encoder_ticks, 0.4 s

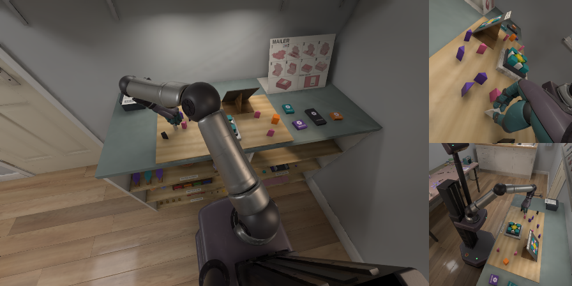R joints -24 52 24 55 -40 107 145, 550 233 885, 0 0 -100, -21 -98 0, 5, tips 15 35 124, 23 55 125, 6 56 125, -10 40 61, -21 39 55. Torso joints 542. Base. Head -12 54. Camera 14 140 1417, 57 -12 -81, -20 -98 0
1778,2634,2319,2674,1596,3270,3696,5,15,35,124,23,55,125,6,56,125,-10,40,61,-21,39,55,542,0,0,2048,1915,2667

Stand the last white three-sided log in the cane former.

1848,2433,2358,2900,1513,3147,3474,0,16,40,123,23,53,124,6,54,124,-11,42,58,-21,40,54,542,0,0,2048,1914,2667
